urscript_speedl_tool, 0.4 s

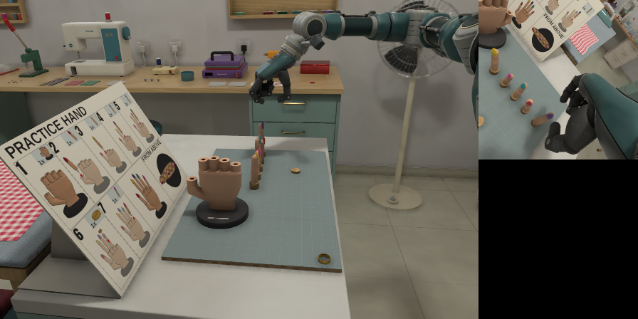R 75 301 1009, -2 100 0, -98 -2 -22, 21, tips 16 22 106, 17 72 107, 6 44 74, -10 40 66, -21 39 60. Base. Camera 1290, -1 42 91, 100 3 0

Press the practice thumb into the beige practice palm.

speedl(in_tool([0.039, 0.056, 0.016, 0.03, -0.18, -0.40]), a=5)
rq_move(198)
set_thumb([0.000, 0.000, 0.000])
set_index([0.000, 0.000, 0.000])
set_middle([0.000, 0.000, 0.000])
set_ring([0.000, 0.000, 0.000])
set_little([0.000, 0.000, 0.000])
set_base([0.000, 0.000, 0.000])
